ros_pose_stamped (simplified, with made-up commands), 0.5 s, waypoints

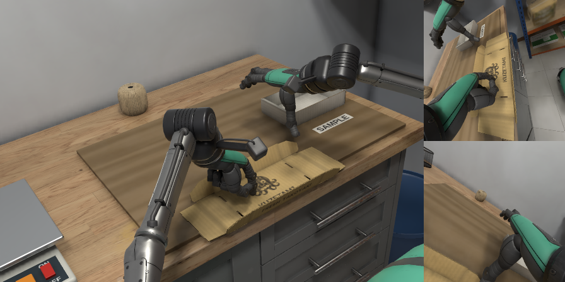R 670 -116 89, 34 13 -93, 94 4 35, 96, tips 15 -36 106, 21 130 107, 4 130 108, -12 130 105, -31 125 83. L 531 85 32, -7 12 -99, -45 88 14, 0, tips 33 -78 94, 29 -108 122, 5 -40 64, -10 -37 59, -22 -38 55. Base. Camera -21 443 583, 73 -43 -53, -56 -83 -9
right_pose: {position: {x: 0.6702, y: -0.1159, z: 0.0890}, orientation: {x: 0.673, y: 0.716, z: 0.167, w: 0.080}}
right_gripper: {position: 0.0960}
right_thumb: {thumb_x: 0.0150, thumb_y: -0.0363, thumb_z: 0.1060}
right_index: {index_x: 0.0213, index_y: 0.1302, index_z: 0.1071}
right_middle: {middle_x: 0.0041, middle_y: 0.1301, middle_z: 0.1082}
right_ring: {ring_x: -0.0122, ring_y: 0.1305, ring_z: 0.1048}
right_little: {little_x: -0.0310, little_y: 0.1254, little_z: 0.0829}
left_pose: {position: {x: 0.5310, y: 0.0848, z: 0.0316}, orientation: {x: 0.233, y: -0.970, z: -0.068, w: 0.019}}
left_gripper: {position: 0.0000}
left_thumb: {thumb_x: 0.0332, thumb_y: -0.0784, thumb_z: 0.0942}
left_index: {index_x: 0.0287, index_y: -0.1076, index_z: 0.1219}
left_middle: {middle_x: 0.0054, middle_y: -0.0404, middle_z: 0.0637}
left_ring: {ring_x: -0.0099, ring_y: -0.0375, ring_z: 0.0586}
left_little: {little_x: -0.0222, little_y: -0.0376, little_z: 0.0546}
base: {forward: 0.0000, left: 0.0000, turn_left: 0.000}

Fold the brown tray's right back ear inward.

right_pose: {position: {x: 0.7044, y: -0.1184, z: 0.0504}, orientation: {x: 0.673, y: 0.716, z: 0.168, w: 0.081}}
right_thumb: {thumb_x: 0.0146, thumb_y: -0.0361, thumb_z: 0.1064}
right_index: {index_x: 0.0214, index_y: 0.1293, index_z: 0.1078}
right_middle: {middle_x: 0.0041, middle_y: 0.1303, middle_z: 0.1081}
right_ring: {ring_x: -0.0121, ring_y: 0.1306, ring_z: 0.1047}
right_little: {little_x: -0.0309, little_y: 0.1256, little_z: 0.0829}
left_pose: {position: {x: 0.5306, y: 0.0866, z: 0.0230}, orientation: {x: 0.233, y: -0.968, z: -0.084, w: 0.024}}
left_thumb: {thumb_x: 0.0332, thumb_y: -0.0782, thumb_z: 0.0943}
left_index: {index_x: 0.0280, index_y: -0.1079, index_z: 0.1221}
left_middle: {middle_x: 0.0054, middle_y: -0.0404, middle_z: 0.0636}
left_ring: {ring_x: -0.0100, ring_y: -0.0373, ring_z: 0.0582}
left_little: {little_x: -0.0221, little_y: -0.0377, little_z: 0.0546}
base: {forward: -0.0001, left: -0.0001, turn_left: 0.000}
